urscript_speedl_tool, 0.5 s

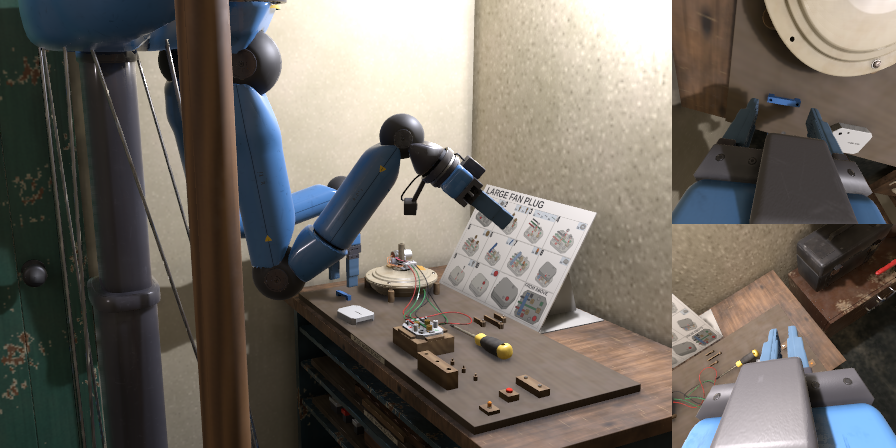R 279 290 1272, 77 64 -1, -1 0 -100, 14. L 7 568 1837, 0 100 0, 56 0 -83, 70. Base. Camera 638, 0 23 97, 100 2 0

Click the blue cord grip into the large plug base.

speedl(in_tool([0.000, 0.000, 0.000, 0.00, 0.00, 0.00]), a=5) # right
rq_move(217) # right
speedl(in_tool([0.001, 0.000, 0.049, 0.00, 0.00, 0.00]), a=5) # left
rq_move(65) # left
set_base([0.000, 0.000, 0.000])
